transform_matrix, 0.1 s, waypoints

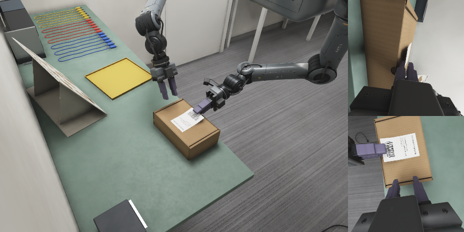R 451 -91 955, -3 46 -89, 100 6 0, 34. L 385 16 912, 96 8 -25, 25 2 97, 8. Base. Camera 891 580 1622, -41 -59 -70, -84 54 3
right matrix: -0.056 0.998 -0.026 0.451 0.883 0.062 0.465 -0.091 0.465 0.003 -0.885 0.955; gripper: 0.034
left matrix: -0.081 0.254 0.964 0.385 0.997 0.017 0.079 0.016 0.004 0.967 -0.255 0.912; gripper: 0.008
base: 0.000 0.000 0.000

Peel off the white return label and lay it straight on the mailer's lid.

right matrix: -0.064 0.998 -0.024 0.460 0.910 0.068 0.410 -0.021 0.410 0.005 -0.912 0.941
left matrix: -0.079 0.255 0.964 0.385 0.997 0.017 0.077 0.016 0.003 0.967 -0.256 0.912; gripper: 0.009
